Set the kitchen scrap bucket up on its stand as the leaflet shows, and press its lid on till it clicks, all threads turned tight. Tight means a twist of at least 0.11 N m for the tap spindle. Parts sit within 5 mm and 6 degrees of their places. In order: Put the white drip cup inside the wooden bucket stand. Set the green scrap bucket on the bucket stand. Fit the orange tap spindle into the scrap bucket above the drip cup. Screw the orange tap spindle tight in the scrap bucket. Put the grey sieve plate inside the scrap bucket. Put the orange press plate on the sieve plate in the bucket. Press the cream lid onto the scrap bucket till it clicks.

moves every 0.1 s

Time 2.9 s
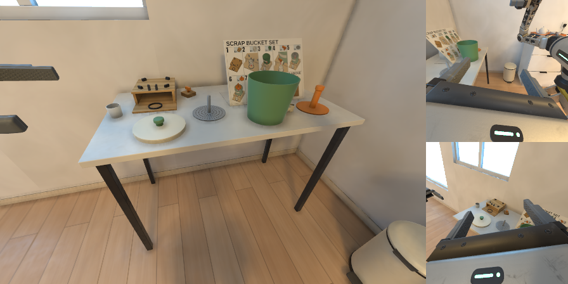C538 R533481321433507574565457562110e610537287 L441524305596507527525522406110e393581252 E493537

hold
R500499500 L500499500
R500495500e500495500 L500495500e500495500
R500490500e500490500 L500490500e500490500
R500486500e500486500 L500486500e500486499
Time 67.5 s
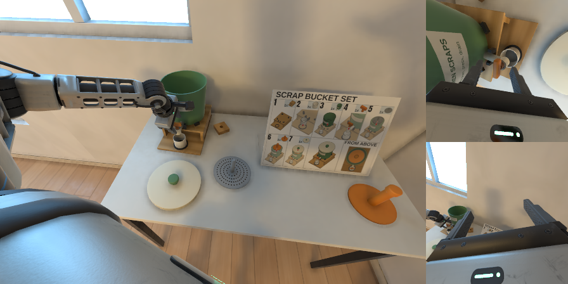C549 R579476290484507598588457518110e625532221 L465615371507591542480542412059e403541311 E526549

L500500500499497498500
L500500500498479490500
L500500500497460482500e500500500
L500500500496452478500
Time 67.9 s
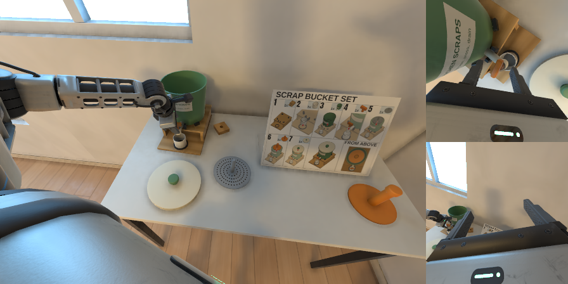C549 R579476290484507598588457518110e625532221 L465615371508591542524539411059e403542311 E526549

L501500500496451478500
L499501499496451478500
L500500500496451477500
L500500500496450477500
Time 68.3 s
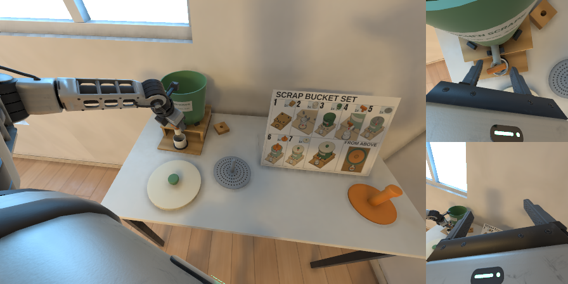C549 R579476290484507598588457518110e625532221 L465615371508591541587514453059e403544310 E526549

L500500500496450478500
L500500500496451478500e500501500
L500500500496451477500
L500499501496450477500
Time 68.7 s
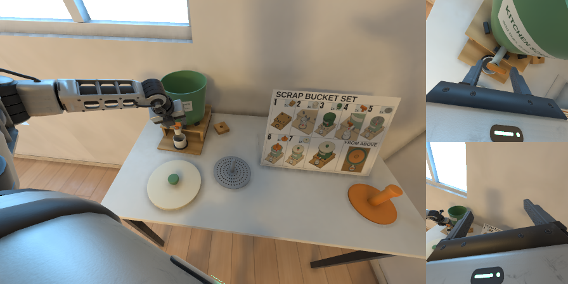C549 R579476290484507598588457517110e625532221 L465615371508591541597484517059e403545310 E526549

L500500500496450478500
L500500500496450478500
L500500500496451477500
L500500500496451477500
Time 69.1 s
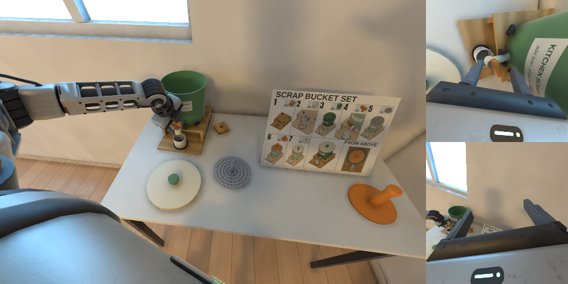C549 R579476290484507598588457518110e625532221 L465615371508591541540459582059e403547309 E526549

L500501500496454479463
L499501500498471487500e500500500
L499501500
L499501500
